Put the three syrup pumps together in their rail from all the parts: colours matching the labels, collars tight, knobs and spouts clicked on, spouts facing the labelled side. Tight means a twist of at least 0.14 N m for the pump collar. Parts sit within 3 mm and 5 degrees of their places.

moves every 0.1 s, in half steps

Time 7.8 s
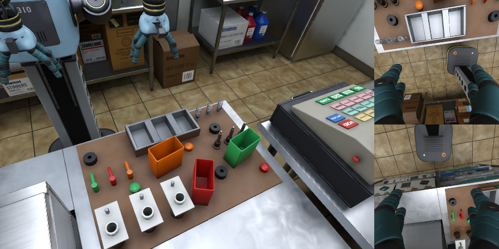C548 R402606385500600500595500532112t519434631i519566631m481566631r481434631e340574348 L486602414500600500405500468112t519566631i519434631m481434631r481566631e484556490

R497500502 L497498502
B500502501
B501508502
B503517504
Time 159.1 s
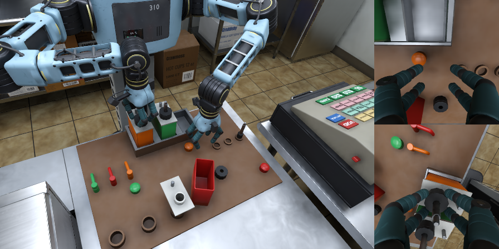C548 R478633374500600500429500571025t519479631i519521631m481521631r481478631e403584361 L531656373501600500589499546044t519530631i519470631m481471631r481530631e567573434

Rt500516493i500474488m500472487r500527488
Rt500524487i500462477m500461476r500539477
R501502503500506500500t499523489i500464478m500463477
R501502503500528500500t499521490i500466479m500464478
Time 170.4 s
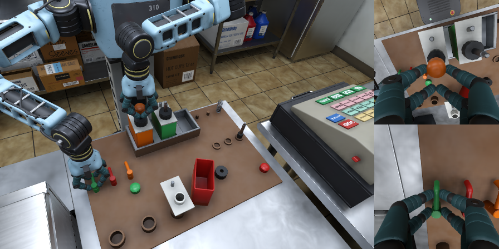C548 R446664334503600494589500546005t518490629i519511629m481514630r481485630e378592372 L479621369500600500598500521026t518520631i519478631m481491626r481507626e536559421

R501496503t500510496i500485493m500478489r500522490 L502508505t500490497i500517494m500501500r500499500
R501490503i500484493m500477489r500523489 L503508504t500489497i500518494m500502500r500498500
R501480503r500522489 Li500519493m500503499r500497499
R501472503t500509496i500485493m500479489r500521490 L501502503
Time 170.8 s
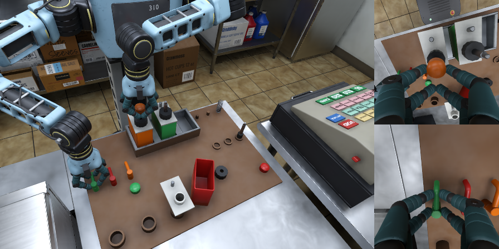C548 R446662334503600494589500546004t518490629i519510629m481514630r481485630e378592372 L479622369500600500598500521026t518520630i519478631m481492626r481506626e536560421

R501466503t500508496i500486493m500480490r500520490 L501496503i500518494m500502499r500498499
R502464501t500508497i500487494m500481491r500519491 L501490503
R501468503 L501482503t500490497i500516495m500501500r500499500
R501476503 L501478503
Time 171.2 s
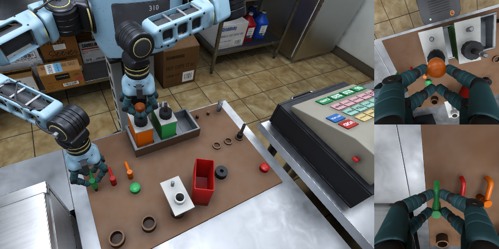C548 R446657334503600494589500546004t518490629i519510629m481514630r481485630e377591372 L479620369500600500598500521026t518521631i519478631m481492627r481506626e536559421

R500486504t500507497i500488495r500518492 L501478503m500499500r500501500
R501492503i500489495m500482492 L501484503t500491497i500515495
Ri500490495m500483492r500517492 L501490503m500499500r500501500
Rt500506497
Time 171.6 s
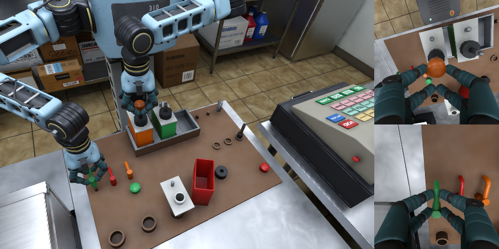C548 R446655334503600494589500546005t518490629i519510629m481514630r481485630e377590372 L479618369500600500598500521027t518521631i519478631m481491627r481507626e536558421

Rr500517493 Lt500490497i500516495m500501500r500499500
hold
Rt500508497i500488494m500481491r500519491
Rt500509496i500486493m500479489r500521489
L503502504
